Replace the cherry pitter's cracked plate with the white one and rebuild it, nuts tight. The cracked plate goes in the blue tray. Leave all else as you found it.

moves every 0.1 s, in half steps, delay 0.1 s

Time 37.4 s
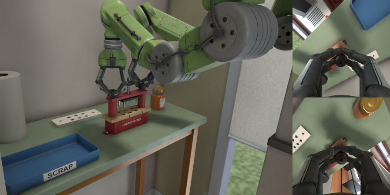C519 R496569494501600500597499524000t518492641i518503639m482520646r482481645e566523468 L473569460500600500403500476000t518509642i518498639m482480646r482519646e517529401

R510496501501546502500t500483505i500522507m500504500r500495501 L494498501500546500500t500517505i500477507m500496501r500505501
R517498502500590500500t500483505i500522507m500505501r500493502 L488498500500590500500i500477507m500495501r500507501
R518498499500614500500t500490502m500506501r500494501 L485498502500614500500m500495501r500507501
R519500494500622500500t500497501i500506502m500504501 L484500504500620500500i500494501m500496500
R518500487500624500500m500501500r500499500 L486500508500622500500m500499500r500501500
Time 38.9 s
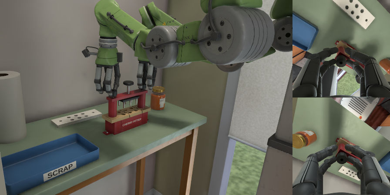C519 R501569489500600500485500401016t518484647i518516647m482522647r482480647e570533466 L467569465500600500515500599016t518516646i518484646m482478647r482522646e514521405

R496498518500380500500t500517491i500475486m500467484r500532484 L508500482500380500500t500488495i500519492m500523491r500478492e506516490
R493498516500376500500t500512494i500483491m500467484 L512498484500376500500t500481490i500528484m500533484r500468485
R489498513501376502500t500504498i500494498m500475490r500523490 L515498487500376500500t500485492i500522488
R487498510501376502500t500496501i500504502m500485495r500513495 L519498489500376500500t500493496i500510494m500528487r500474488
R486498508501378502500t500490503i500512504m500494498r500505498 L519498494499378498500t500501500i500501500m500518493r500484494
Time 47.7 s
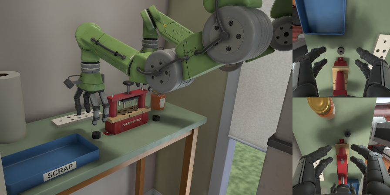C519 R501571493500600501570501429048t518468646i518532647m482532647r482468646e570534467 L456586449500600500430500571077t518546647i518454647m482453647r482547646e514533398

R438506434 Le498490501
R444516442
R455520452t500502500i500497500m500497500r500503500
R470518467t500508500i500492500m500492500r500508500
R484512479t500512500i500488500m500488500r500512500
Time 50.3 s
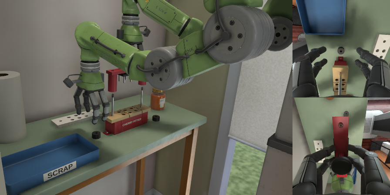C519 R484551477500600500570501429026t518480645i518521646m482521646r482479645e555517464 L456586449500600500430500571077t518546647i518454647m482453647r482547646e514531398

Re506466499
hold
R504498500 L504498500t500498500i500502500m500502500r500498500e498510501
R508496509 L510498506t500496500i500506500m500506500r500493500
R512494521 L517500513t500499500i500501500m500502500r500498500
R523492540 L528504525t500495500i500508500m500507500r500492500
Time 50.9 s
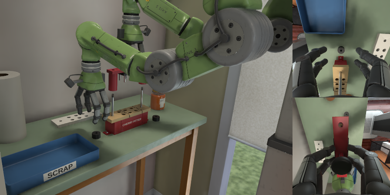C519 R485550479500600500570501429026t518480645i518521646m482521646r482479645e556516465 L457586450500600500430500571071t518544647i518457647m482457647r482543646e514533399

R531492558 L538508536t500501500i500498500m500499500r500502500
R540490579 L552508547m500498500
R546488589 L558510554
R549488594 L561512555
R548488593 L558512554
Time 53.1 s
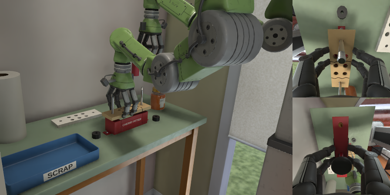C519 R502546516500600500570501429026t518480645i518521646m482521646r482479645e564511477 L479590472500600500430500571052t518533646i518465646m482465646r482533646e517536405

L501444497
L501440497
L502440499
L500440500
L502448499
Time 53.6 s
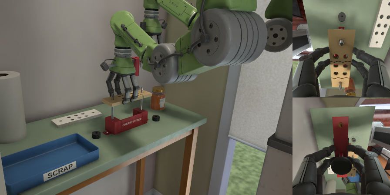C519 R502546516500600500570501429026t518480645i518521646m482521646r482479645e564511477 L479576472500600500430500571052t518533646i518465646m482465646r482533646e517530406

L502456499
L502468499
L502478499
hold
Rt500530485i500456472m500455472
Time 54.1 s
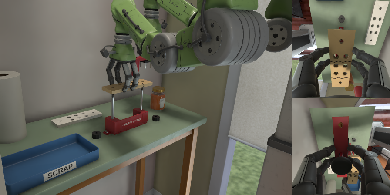C519 R502546516500600500570501429026t518480645i518521646m482521646r482479645e564511477 L479566472500600500430500571052t518533646i518465646m482465646r482533646e516524407

hold
hold
L498498488
L490498474
L480500452
L471502432
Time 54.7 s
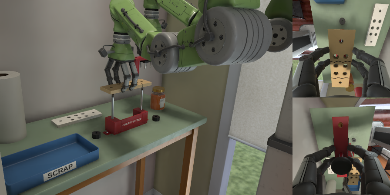C519 R502546516500600500570501429026t518479645i518521645m482521646r482479645e564511477 L477566469500600500430500571052t518533646i518465646m482465646r482533646e516524406

L464504415
L456506405
L449510402
L444518405
Re500486500 L441526412e501520481
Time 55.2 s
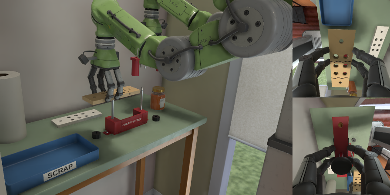C519 R502546516500600500570501429026t518479645i518521645m482521646r482479645e564511477 L466568446500600501430500571052t518533646i518465646m482465646r482533646e520525395

L439534415497500502500
L434540420
L433544423497498502500
L433546425497498504500
L433546425496500505500
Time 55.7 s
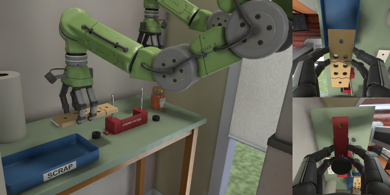C519 R502546516499600500570501429026t518479645i518521645m482521646r482479645e564509477 L449578425500600499429500571052t518533646i518465646m482465646r482533646e518530391

L433546425
R502498499499500498500 L435546429497500504500
L441550437497500504500
R502498499500500500500 L453552449497500504500
L467552466
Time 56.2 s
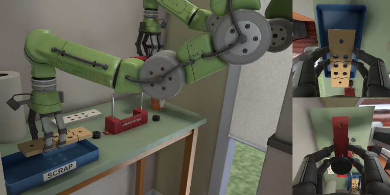C519 R502546516500600500570500429026t518479645i518521645m482521646r482479645e564509477 L432591407498600497430501571052t518533646i518465646m482465646r482533646e510534390

L482550480
L495542491499500503500
L499530498
L503518501499500503500
L503510501t500474492i500539486m500539486r500462486
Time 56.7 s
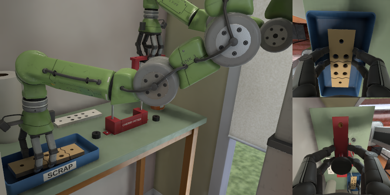C519 R502546516500600500570500429026t518479645i518521645m482521646r482479645e564509477 L429602403497600496429500571052t518533646i518465646m482465646r482533646e506537390

Lt500491498i500514497m500514497r500486497
Lt500501500i500500501m500500501r500500501
Lt500501500i500499500m500499500r500501500
Lt500501500i500499500m500499500r500501500
Lt500501500i500499500m500499500r500501500
Lt500503500i500497500m500497500r500503500
Lt500503500r500503500
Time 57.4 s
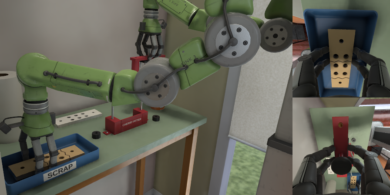C519 R502546516500600500570500429026t518479645i518521645m482521646r482479645e564509477 L429603403496600496429500571058t518536646i518462646m482462646r482536646e507538390

hold
Li500499500m500499500r500502500
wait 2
L502492499
L503484501
L505472504
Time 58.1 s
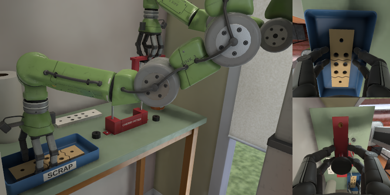C519 R502546516500600500570500429026t518479645i518521645m482521646r482479645e564509477 L429602403496600496429500571063t518539646i518460647m482460646r482539646e507538390

L507464512502500499500t500503500i500498500m500498500r500503500
L510460526503500496500t500506500i500495500m500495500r500506500
L514460545504500495500
L515468567504502495500
L516480585504502495500
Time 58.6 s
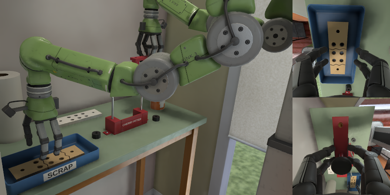C519 R502546516500600500570500429026t518479645i518521645m482521646r482479645e564509477 L431593410498600498429500571072t518544646i518456647m482456647r482544646e507535391

L512490599
L506496604
L504500605
L503498606
L505498607
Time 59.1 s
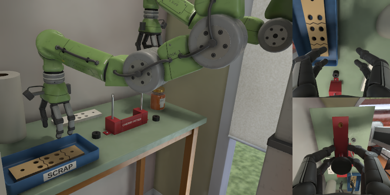C519 R502546516500600500570500429026t518479645i518521645m482521646r482479645e564509477 L432592436500600499430501571074t518545646i518455647m482455646r482545646e501534399

L504498605
L504500605
L504500605503502501500
L505500607
L505500603
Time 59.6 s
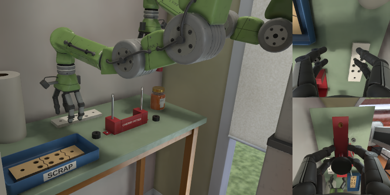C519 R502546516500600500570500429026t518479645i518521645m482521646r482479645e564509477 L433593465500600499431501572074t518545646i518455647m482455646r482545646e493530414

L505502594501502502500
L504506580
L505508557503502501500
L503508537
L503506517
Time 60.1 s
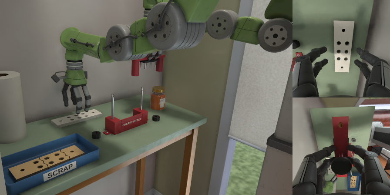C519 R502546516500600500570500429026t518479645i518521645m482521646r482479645e564509477 L434595486500600499432501573074t518545646i518455647m482455646r482545646e486522431

L500504504
hold
hold
hold
L503504496
L503512496
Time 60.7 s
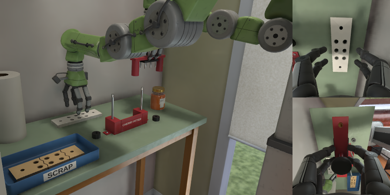C519 R502546516500600500570500429026t518479645i518521645m482521646r482479645e564509477 L433595487500600500432500573074t518545646i518455647m482455646r482545646e486522431

L503520498
L502526499
L502530499
L503532496t500496500i500503500m500503500r500497500
L503524496t500491500i500509500m500509500r500491500
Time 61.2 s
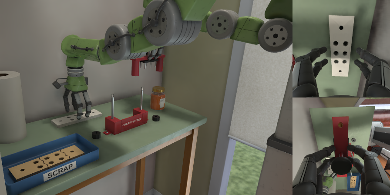C519 R502546516500600500570500429026t518479645i518521645m482521646r482479645e564509477 L434602487500600500432500573074t518545646i518455647m482455646r482545646e485523432

L503516496t500487500i500512500m500512500r500488500
L502508499t500488500i500512500m500512500r500488500
L502504499t500497500i500505500m500505500r500495500
Lt500485497i500524494m500524494r500478495
Lt500471491i500543484m500543484r500460485
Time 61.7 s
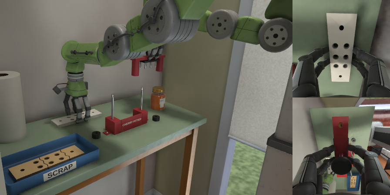C519 R502546516500600500570500429026t518479645i518521645m482521646r482479645e564509477 L433605487500600500432500573056t518535646i518463647m482463647r482536647e485523433

Lt500464486i500550477m500550477r500451478
Lm500548478
Li500548478r500452478
L504500495
L505494497t500466487
Rt500529486m500455471r500544472 L511482496
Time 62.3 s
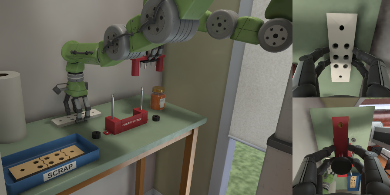C519 R502546516500600500570500429026t518479645i518521645m482521646r482479645e564509477 L433606487500600500431500573052t518534646i518465646m482465646r482534646e485523432

L518466499
L534452499
L548438500
L564430500
L574424502
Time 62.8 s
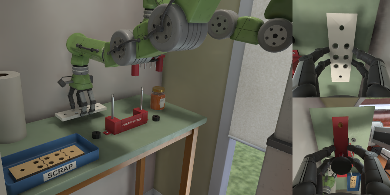C519 R502546516500600500570500429026t518479645i518521645m482521645r482479645e564509477 L440597487500600500432500573052t518534646i518465646m482465646r482534646e491526429

L582426502
L581426500499498498500
L581430493
L584434487
L587442476497498499500
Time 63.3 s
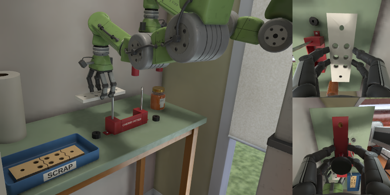C519 R502546516500600500570500429026t518479645i518521645m482521645r482479645e564509477 L459578487499600501431499572052t518534646i518465646m482465646r482534646e503527423

L587450467
L580462462
L568474462499500498500
L550486470
L532494480
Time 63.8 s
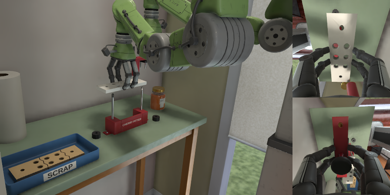C519 R502546516500600500570500429026t518479645i518521645m482521645r482479645e564509477 L480566480499600501430499571052t518534646i518465646m482465646r482534646e514526413

L517500490
R502498499 L507502496
hold
hold
hold
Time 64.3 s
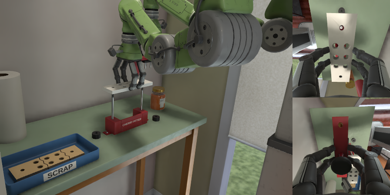C519 R502546516500600500570500429026t518479645i518521645m482521645r482479645e564509477 L484566477500600500430500572052t518534646i518465646m482465646r482534646e517526410

L501502497
L501506497
L501508497
L501508497
L501506497
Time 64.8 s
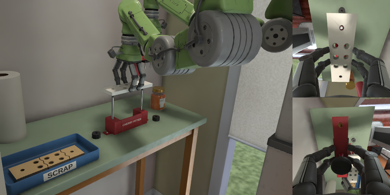C519 R502546516500600500570500429026t518479645i518521645m482521645r482479645e564509477 L484568477500600500430500572052t518534646i518465646m482465646r482534646e517527410

L501504497
L501502497
L501502497
L503500498
L503500498
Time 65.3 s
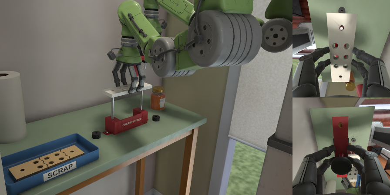C519 R502546516500600500570500429026t518479645i518521645m482521645r482479645e564509477 L484569477500600500430500572052t518534646i518465646m482465646r482534646e517528410

L504500500
hold
L503500501
L500502500
L501502497
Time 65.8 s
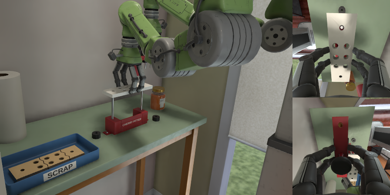C519 R502546516500600500570500429026t518479645i518521645m482521645r482479645e564509477 L484570477500600500430500572052t518534646i518465646m482465646r482534646e517528410

L501502497
L501502497
hold
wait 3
L502502499
L502504499
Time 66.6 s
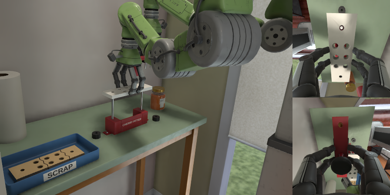C519 R502546516500600500570500429026t518479645i518521645m482521645r482479645e564509477 L484570477500600500430500572052t518534646i518465646m482465646r482534646e517528410

L501504497
L501502497
L501504497
hold
L503502496
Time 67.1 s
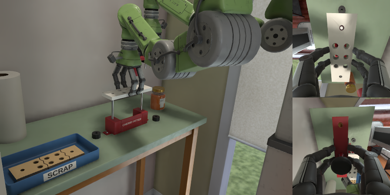C519 R502546516500600500570500429026t518479645i518521645m482521645r482479645e564509477 L484572477500600500430500572052t518534646i518465646m482465646r482534646e517529410

L503500498
L503502498
L503500501
hold
L502502499
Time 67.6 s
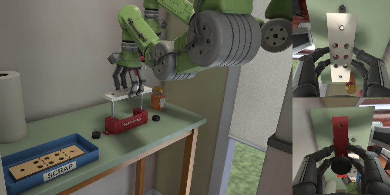C519 R502546516500600500570500429026t518479645i518521645m482521645r482479645e564509477 L484573477500600500430500572052t518534646i518465646m482465646r482534646e517530410

L501504497
hold
hold
hold
L501506497
L501514497
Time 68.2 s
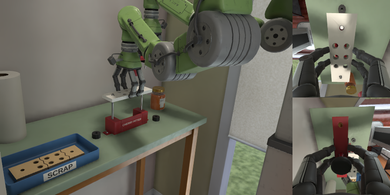C519 R502546516500600500570500429026t518479645i518521645m482521645r482479645e564509477 L484573477500600500430500572052t518534646i518465646m482465646r482534646e517530409

L502526499
L502538499
L502550499
L502554499
L502552499
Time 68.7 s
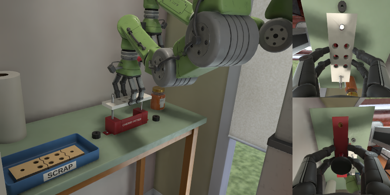C519 R502546516500600500570500429026t518479645i518521645m482521645r482479645e564509477 L484582477500600500430500572052t518534646i518465646m482465646r482534646e517534409

L501544497
L503532496
L501522497t500473491i500538486m500538486r500463486
L502512499t500491499i500514498m500514498r500486498
Lt500501500i500500501m500500501r500500501
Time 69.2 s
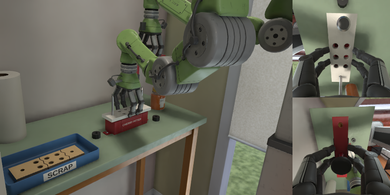C519 R502546516500600500570500429026t518479645i518521645m482521645r482479645e564509477 L484593477500600500430500572052t518534646i518465646m482465646r482534646e518539408

Lt500501500i500499500m500499500r500501500
Lt500502500i500499500m500499500r500501500
Li500498500m500498500r500501500
Lt500505500i500495500m500495500r500505500
Lt500509500i500490500m500490500r500510500
Lt500508500i500493500m500493500r500509500
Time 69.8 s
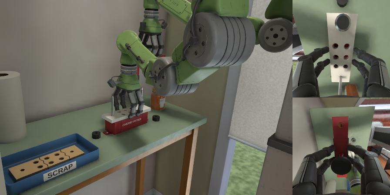C519 R502546516500600500570500429026t518479645i518521645m482521645r482479645e564509477 L484593477500600500430500572060t518538646i518461647m482461647r482537647e518539408

R502498495 L501496497r500505500
R498498488 L497490495
R492500477 L490482487
R484502463 L477474476
R478504448 L462468462t500495500i500504500m500504500r500496500
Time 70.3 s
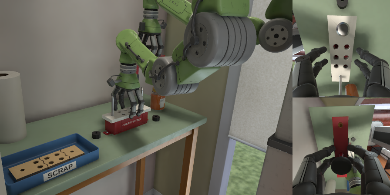C519 R501546514500600500570500429026t518479645i518521645m482521645r482479645e564509476 L483592476500600500430500572075t519545646i518455647m482455647r482545647e518538407

R472504433 L446470445500498500500t500489500i500510500m500510500r500490500
R468504426 L435480433t500487500i500512500m500512500r500488500
R466506423 L429500427t500488500i500512500m500512500r500488500
R466506423 L428518428t500498500i500504500m500504500r500496500
R466506423e484500475 L435532433t500487497i500520495m500520495r500480495e490502483
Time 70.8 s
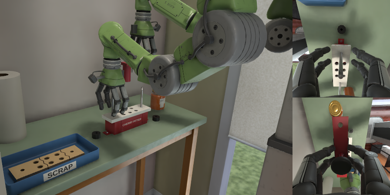C519 R494548497500600500570500429026t518479645i518521645m482521645r482479645e561512470 L469586462500600501430500571051t518533646i518466647m482466647r482535647e516537402

R469508428e483500478 L446538445t500497500i500503500m500503500r500497500
R474508437e485500481 L464536461t500492499i500512498m500512498r500488498
R480508449e488500484 L479528475t500504502i500495502m500495502r500505502
R487502464e493496488 L491516489t500503501i500496501m500496501r500504501e499500498
R494504478e496498493 L501508497e500496500
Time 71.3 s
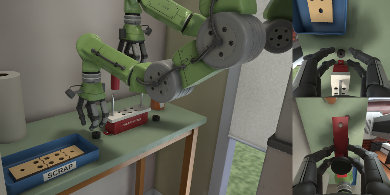C519 R485551480500600500570500429026t518479645i518521645m482521645r482479645e557512465 L456595449500600500430500571031t518525646i518477645m482477645r482523645e514539398

R500502491e499496498 L503502501e500500500
R503502496e500496500
hold
hold
hold
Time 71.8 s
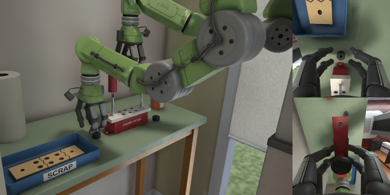C519 R484552477500600500570500429026t518479645i518521645m482521645r482479645e557511463 L456596449500600500430500571041t518528646i518472646m482472646r482528646e514539398

R504502500
R504504500
R503506501
R503506501
R503506501
R502506499
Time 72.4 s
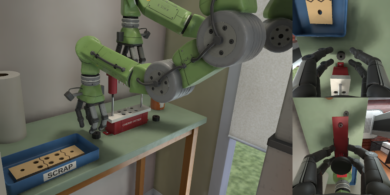C519 R484553477500600500570500429026t518479645i518521645m482521645r482479645e557512463 L456596449500600500430500571041t518528646i518472646m482472646r482528646e514539398

hold
R503500496
R503500498
R506500499
R505500502
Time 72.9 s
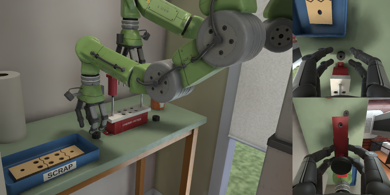C519 R484555477500600500570500429026t518479645i518521645m482521645r482479645e557513463 L456596449500600500430500571041t518528646i518472646m482472646r482528646e514539398

hold
R503500501
R501500502
R502502499
R502502499
